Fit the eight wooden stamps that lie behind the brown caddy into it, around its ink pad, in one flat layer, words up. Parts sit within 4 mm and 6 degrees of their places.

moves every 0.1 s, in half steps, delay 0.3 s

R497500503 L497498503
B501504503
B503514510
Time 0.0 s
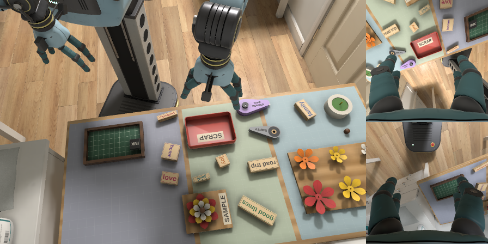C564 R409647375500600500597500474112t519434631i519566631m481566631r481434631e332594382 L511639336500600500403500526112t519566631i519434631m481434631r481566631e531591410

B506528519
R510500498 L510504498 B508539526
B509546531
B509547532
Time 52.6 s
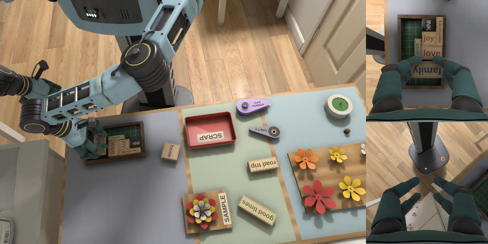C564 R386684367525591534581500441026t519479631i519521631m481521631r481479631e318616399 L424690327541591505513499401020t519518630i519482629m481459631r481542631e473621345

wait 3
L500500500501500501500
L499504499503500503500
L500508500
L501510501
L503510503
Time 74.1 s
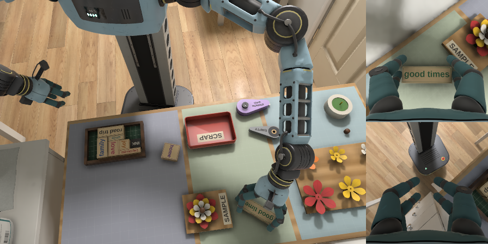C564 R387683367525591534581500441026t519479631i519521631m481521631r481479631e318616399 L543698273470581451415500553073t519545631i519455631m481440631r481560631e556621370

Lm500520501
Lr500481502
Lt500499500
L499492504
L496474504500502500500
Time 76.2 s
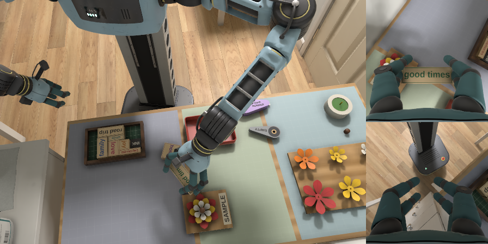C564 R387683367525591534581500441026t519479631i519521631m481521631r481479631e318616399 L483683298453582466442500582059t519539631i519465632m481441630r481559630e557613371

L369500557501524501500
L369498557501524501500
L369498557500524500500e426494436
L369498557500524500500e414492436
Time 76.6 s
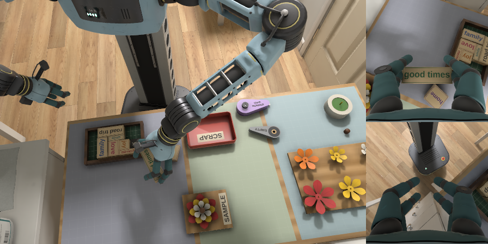C564 R386683367525591534581500441026t519479631i519521631m481521631r481479631e318617399 L459683308448582474455500589059t519539631i519465632m481441630r481559630e548611361

L369498557499524501500
L369500557500524503500
L373502555500524503500
L387510549501524501500
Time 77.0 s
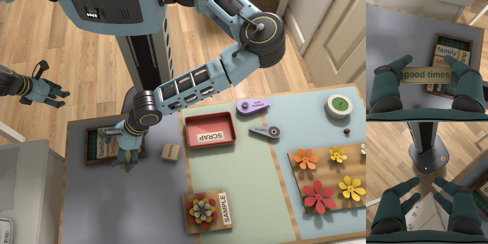C564 R386683367525591534581500441026t519479631i519521631m481521631r481479631e318617399 L436683318445582481468500595059t519539631i519465632m481441630r481559630e534610350

L407516541499520501500
L435526529499516501500e439516482
L461530517499510501500
L483522509
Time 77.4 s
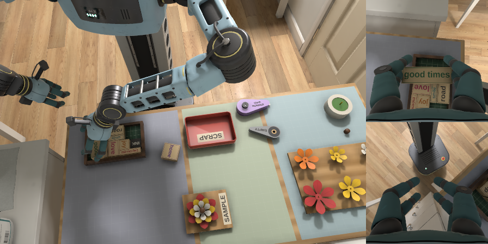C564 R386684367525591534581500441026t519479631i519521631m481521631r481479631e318617399 L415685327443582490482500598059t519539631i519465632m481441630r481559630e517613343

L496510504
hold
hold
hold
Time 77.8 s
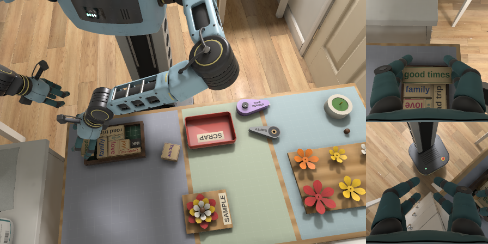C564 R386684367525591534581500441026t519479631i519521631m481521631r481479631e318617399 L410689329442581492487500599059t519539631i519465632m481441630r481559630e512615341

hold
hold
L506500500
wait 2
L503498503
hold
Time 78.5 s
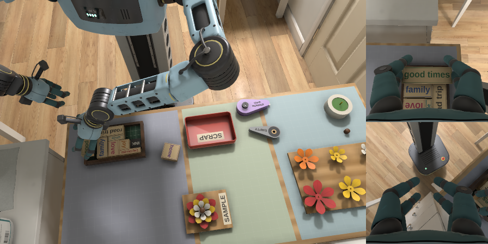C564 R386684367525591534581500441026t519479631i519521631m481521631r481479631e318617399 L410689329442581492486500599059t519539631i519465632m481441630r481559630e512615341

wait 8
L501504501500502500500
L501508501
L501512501
L501512501501500499500
L501512501
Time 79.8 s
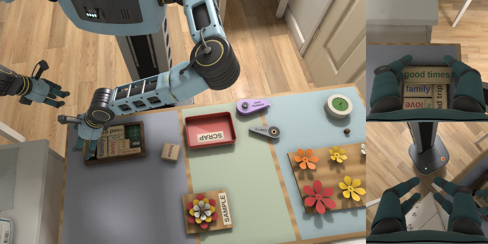C564 R386683367525591534581500441026t519479631i519521631m481521631r481479631e318617399 L410689329442581492487500599059t519539631i519465632m481441630r481559630e512615341

L506510503
L510508501
L510506501503500500500
L508506500510500501500
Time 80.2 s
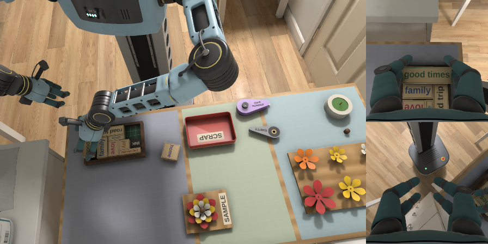C564 R386684367525591534581500441026t519479631i519521631m481521631r481479631e318617399 L410692329443582493487499599059t519539631i519465632m481441630r481559630e512617341

L504504496510500501500
L504502493
L503502494497500500500
L503504500490500499500
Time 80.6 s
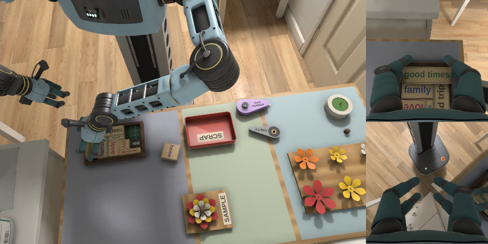C564 R386683367525591534581500441026t519479631i519521631m481521631r481479631e318617399 L411693329443582496487496599059t519539631i519465632m481441630r481559630e513618341

L500508506490500499500e489488497
L499510507e489492497
L499508504497500500500e493498499
hold
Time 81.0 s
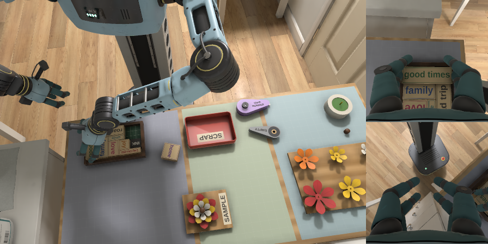C564 R386683367525591534581500441026t519479631i519521631m481521631r481479631e318617399 L412694328443582494487498599059t519539631i519465632m481442630r481560630e512617341

hold
hold
hold
hold
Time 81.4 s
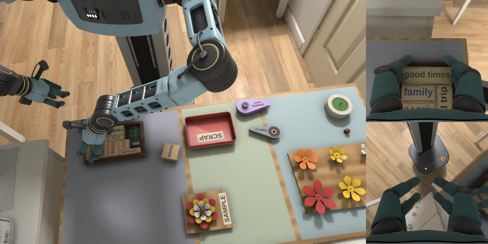C564 R386683367525591534581500441026t519479631i519521631m481521631r481479631e318617399 L411696328443582493487500599059t519539631i519465632m481442630r481560630e511617341

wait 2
Lm500518503r500481503
Lt500507501i500492501m500511503r500488503
Lt500519501i500478501m500500503r500499503
Lt500525500i500471499m500493501r500506501
Li500476498m500493501r500507501
Lt500511499m500494500r500506500
Lt500504499m500497500r500503500
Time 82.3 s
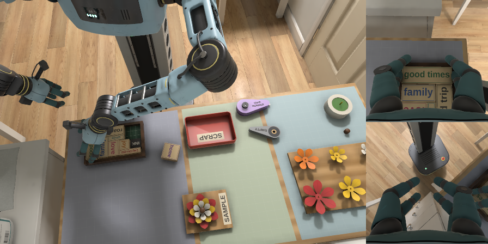C564 R386684367525591534581500441026t519479631i519521631m481521631r481479631e318617399 L411696328443582493487500599081t519551633i519454633m481440631r481561631e511617341

hold
Lm500501500r500499500
Li500499500
hold
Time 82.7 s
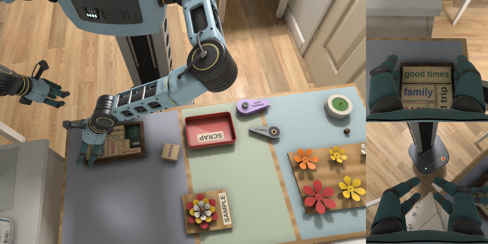C564 R386684367525591534581500441026t519479631i519521631m481521631r481479631e318617399 L411695328443582493487500599112t519566631i519434631m481434631r481566631e511617341

hold
L503476503t500493500i500508500m500507500r500493500
L506456503t500488500i500513500m500512500r500488500
L516448501t500488500r500488500
L534458500500502497500t500489500i500511500m500511500r500489500
L558470498501506496500t500498500i500501500m500501500r500499500
L582482493500510494500t500496501i500507501m500506501r500493501
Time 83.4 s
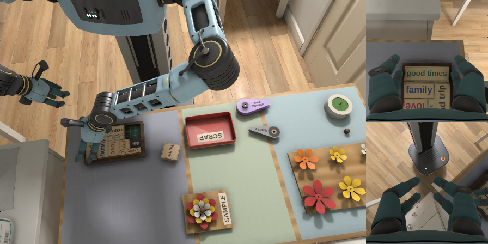C564 R386684367525591534581500441026t519479631i519521631m481521631r481479631e318617399 L412690328443582493487500599096t519556631i519444631m481444632r481556631e513614341

L603490492501514493500t500496500i500504500m500503500r500496500
L619496490501516490500t500496500r500496500
L627498490501518487500t500497499m500502499r500498499e588498544
L630500493501520487500t500501500m500499500r500501500e585498550
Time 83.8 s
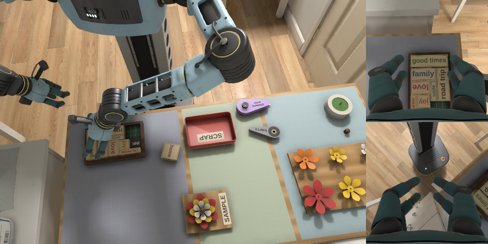C564 R386684367525591534581500441026t519479631i519521631m481521631r481479631e318617399 L425686327445584495492500600084t519550632i519450632m481449632r481550632e524611345

L631502491500520489500t500497500i500506500m500505500r500494500e577500553
L630502493500518489500t500499500i500501500m500502500r500499500
L630504490498518487500t500496500i500504500m500505500r500495500
L627506490500518486500t500501500i500498500m500500499r500501500
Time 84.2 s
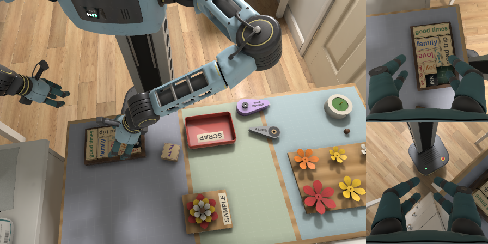C564 R386683367525591534581500441026t519479631i519521631m481521631r481479631e318617399 L447686325451587501503500600079t519548631i519453631m481451632r481548632e540611353

L614514492500518486500
L598522495500516489500
L569530498500512492500m500499500
L544534498499508493500
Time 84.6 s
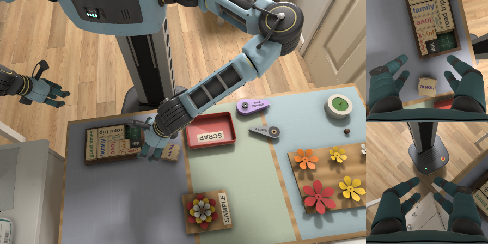C564 R386683367525591534581500441026t519479631i519521631m481521631r481479631e318617399 L469687323457590505514501599076t519547631i519454631m481454631r481546632e551613363

L521524501
L508512500500502497500
hold
hold
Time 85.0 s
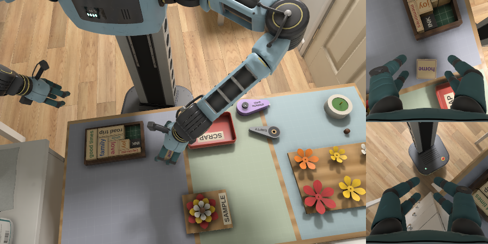C564 R387683367525591534581500441026t519479631i519521631m481521631r481479631e318617399 L479692322461592507520501598078t519547631i519453631m481453631r481547632e553615366

hold
hold
L500498503
L499498504
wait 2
L499500501
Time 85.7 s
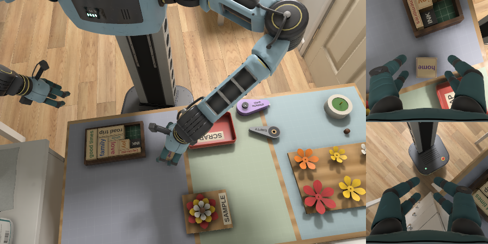C564 R386683367525591534581500441026t519479631i519521631m481521631r481479631e318617399 L479692322461592508520500598078t519547631i519453631m481452631r481547632e553615366

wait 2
L500514500t500495500i500505500m500506500r500496500
L500528497t500489500i500511500m500512500r500490500
L500534497t500489500i500511500m500512500r500489500e490504485
L500528500499500499500t500489500i500511500m500512500r500489500
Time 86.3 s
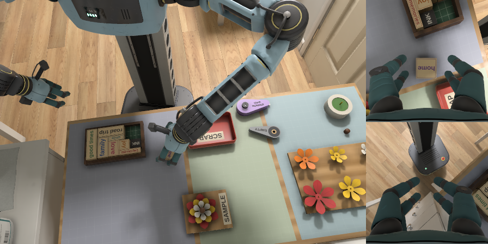C564 R386683367525591534581500441026t519479631i519521631m481521631r481479631e318617399 L479693322461592508520500598078t519547631i519453631m481453631r481547632e553615366

L500518503t500488500i500512500m500512500r500489500
L500508503t500488500i500512500m500512500r500488500
Lt500488500i500512500m500508500r500492500
Lt500499499i500502499m500503499r500497499
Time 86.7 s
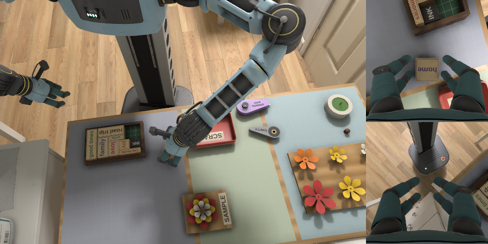C564 R386683367525591534581500441026t519479631i519521631m481521631r481479631e318617399 L479698322462592508520500598054t519535631i519464631m481465631r481536632e552616364

Lt500499499i500504498m500508498r500491498
Lt500498498i500506497m500512497r500487497
Lm500513498
Li500505499m500512498
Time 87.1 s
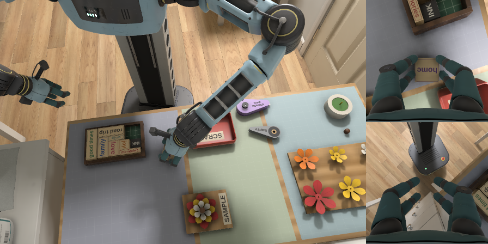C564 R386683367525591534581500441026t519479631i519521631m481521631r481479631e318617399 L479699322462592507520500598035t519525631i519474631m481468631r481533632e551616364

Lt500499500i500502500
hold
hold
L499480504
L494460506501496501500
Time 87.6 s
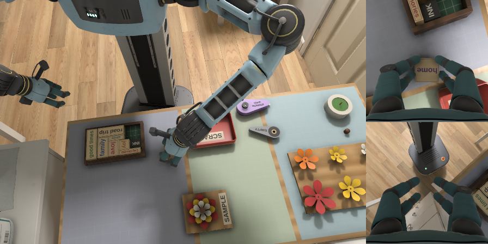C564 R386683367525591534581500441026t519479631i519521631m481521631r481479631e318617399 L479699322462592507520500598025t519522630i519481629m481468631r481533631e551616364

L480438514501490501500
L463430523501484501500
L435438538500480503500
L413454552500476503500
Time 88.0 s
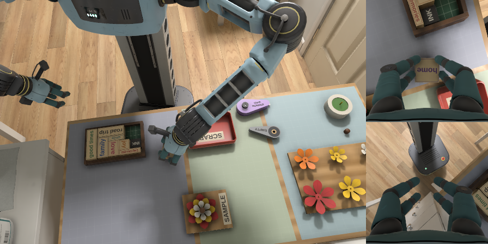C564 R387683367525591534581500441026t519479631i519521631m481521631r481479631e318617399 L477693323461592507518500598025t519522630i519481629m481468631r481533631e553614365

L397476562500474503500e466478464
L393490563500474503500
L403506559500476503500
L417516550500478503500
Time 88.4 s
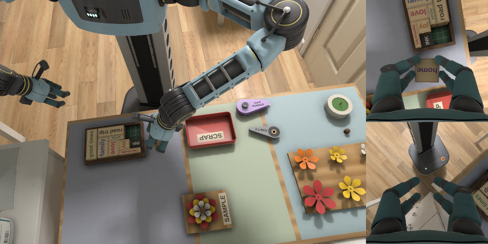C564 R387683367525591534581500441026t519479631i519521631m481521631r481479631e318617399 L464684330460592501504501600025t519522630i519481629m481468631r481533631e550611363

L441526537500482503500
L463530523500486503500
L483524512
hold
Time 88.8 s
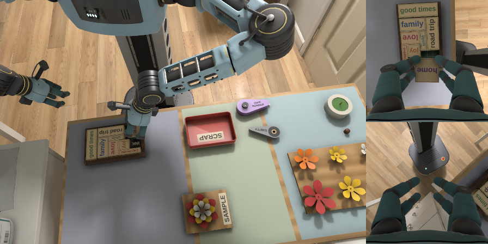C564 R386683367525591534581500441026t519479631i519521631m481521631r481479631e318617399 L449687339460591496490501600025t519522630i519481629m481468631r481533631e541609355

hold
hold
hold
hold
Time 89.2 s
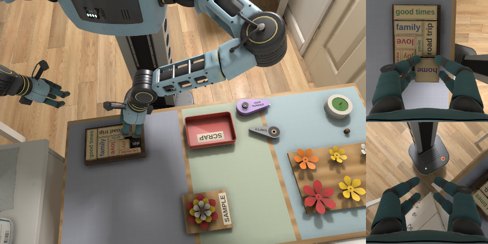C564 R386683367525591534581500441026t519479631i519521631m481521631r481479631e318617399 L446690340459591494487500599025t519522630i519481629m481468631r481533631e539611353

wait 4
L500502503
L500508503501498499500
L501512501
L501512501500498497500
L497508500
L493504496
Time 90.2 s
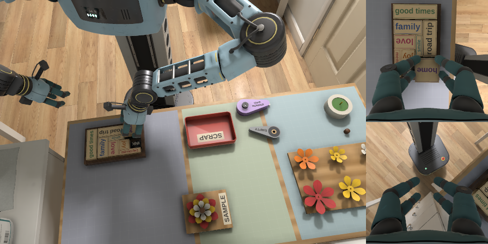C564 R386683367525591534581500441026t519479631i519521631m481521631r481479631e318617399 L446691340460591495486500599025t519522630i519481629m481468631r481533631e539611353

L494506497493500499500
L497508503483500497500
L499508510482500499500
L499502510
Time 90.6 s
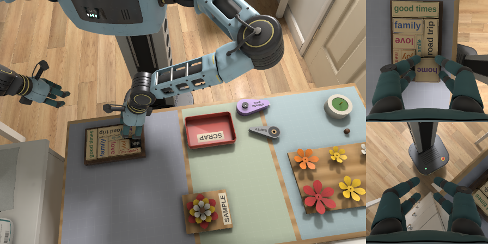C564 R386683367525591534581500441026t519479631i519521631m481521631r481479631e318617399 L445692339461592493486501599025t519522630i519481629m481468631r481533631e537612351

L500502506501500501500
L501506499516500501500
L501510496517500503500
L501510496513500501500
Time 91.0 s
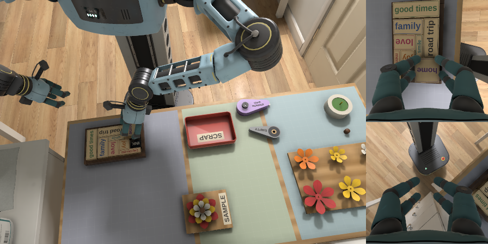C564 R386683367525591534581500441026t519479631i519521631m481521631r481479631e318617399 L445694340461591487486508599025t519522630i519481629m481468631r481533631e537613351

L503508500
hold
hold
hold
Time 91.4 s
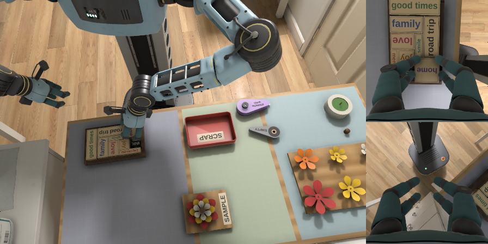C564 R386683367525591534581500441026t519479631i519521631m481521631r481479631e318617399 L445695340460592494486500599025t519522630i519481629m481468631r481532631e536613351

hold
hold
L503500500
hold
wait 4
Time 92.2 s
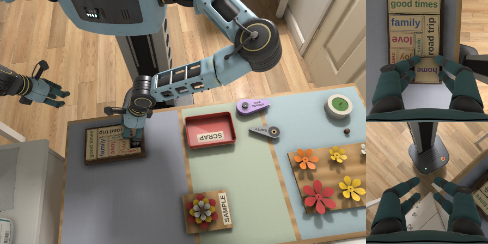C564 R386683367525591534581500441026t519479631i519521631m481521631r481479631e318617399 L446696340461592494486500599025t519522630i519481629m481468631r481532631e536613351

Lt500501500r500489498
Lt500505501i500495501m500507499r500494499
Lt500512501i500486502m500499500r500501500
Lt500516501i500481502m500494500r500506500
Lm500492500r500506500
Lm500492500r500506500
Lm500493500r500503500
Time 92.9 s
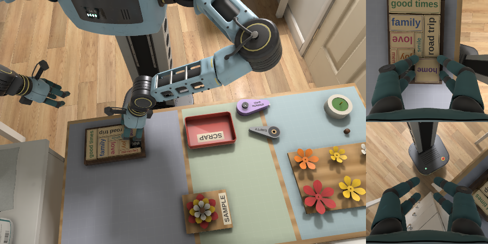C564 R386683367525591534581500441026t519479631i519521631m481521631r481479631e318617399 L446696340461592494486500599045t519532631i519471631m481467631r481535631e537613351

hold
hold
hold
L500480503m500501500e501486501
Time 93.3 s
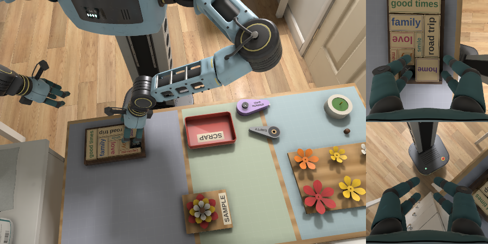C564 R386683367525591534581500441026t519479631i519521631m481521631r481479631e318617399 L446696340461592494486500599061t519539631i519462631m481459631r481539631e537613351

L501456504m500502500e506472506
L502426510
L499408518m500502500
L498400531
L499402541
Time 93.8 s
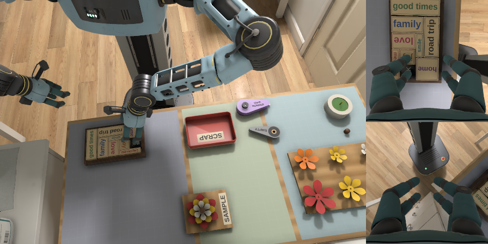C564 R386683367525591534581500441026t519479631i519521631m481521631r481479631e318617399 L446691340461592494486500599061t519539631i519461631m481459631r481539631e538609352

L499420547
L499442544500500500500
L500468531
hold
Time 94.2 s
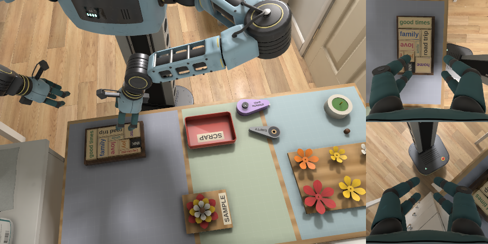C564 R386683367525591534581500441026t519479631i519521631m481521631r481479631e318617399 L446674345460592494486500599061t519539631i519461631m481460631r481539631e541603356

hold
hold
hold
hold
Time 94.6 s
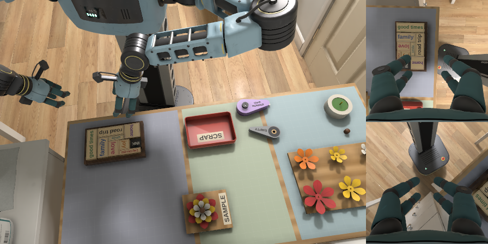C564 R386683367525591534581500441026t519479631i519521631m481521631r481479631e318617399 L445668350460592494486500599061t519539631i519461631m481460631r481539631e542601357

hold
hold
hold
hold
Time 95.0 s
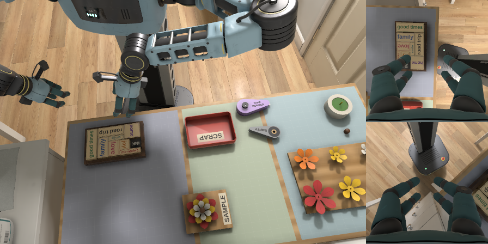C564 R386683367525591534581500441026t519479631i519521631m481521631r481479631e318617399 L445668350460592494486500599061t519539631i519461631m481460631r481539631e542601357

hold
hold
hold
